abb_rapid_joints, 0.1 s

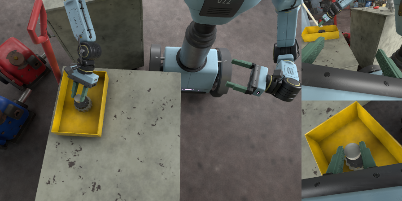R joints 82 96 -109 115 23 -40 -99, 419 -556 112, 70 -30 -65, -40 -92 0, 32. L joints 19 25 -15 112 115 -85 111, 325 65 233, -31 -95 -7, -93 32 -20, 110. Torso joints 86. Camera 712 -242 977, -32 0 -95, -5 100 2
T_ROB_R: MoveAbsJ [82.1,96.1,-109.0,114.8,22.8,-40.2,-98.9], vmax, fine, tool0;
T_ROB_R: g_MoveTo 32.5;
T_ROB_L: MoveAbsJ [19.1,24.8,-15.4,112.3,115.5,-84.9,110.6], vmax, fine, tool0;
T_ROB_L: g_MoveTo 110.0;
Set_torso [85.8];

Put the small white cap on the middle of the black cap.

T_ROB_R: MoveAbsJ [81.8,96.0,-109.3,114.3,22.2,-39.6,-98.4], vmax, fine, tool0;
T_ROB_R: g_MoveTo 0.3;
